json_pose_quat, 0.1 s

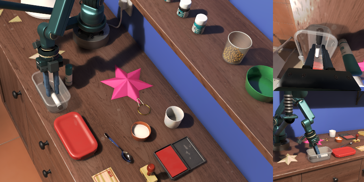R 207 -263 822, 34 -10 -93, 0 99 -11, 21. Camera 994 -581 1932, -46 42 -78, 53 84 13
{"arm": {"position": [0.207, -0.263, 0.822], "rotation": [0.173, -0.008, 0.983, -0.052], "gripper": 0.021}}

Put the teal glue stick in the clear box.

{"arm": {"position": [0.207, -0.263, 0.840], "rotation": [0.173, -0.011, 0.983, -0.067]}}
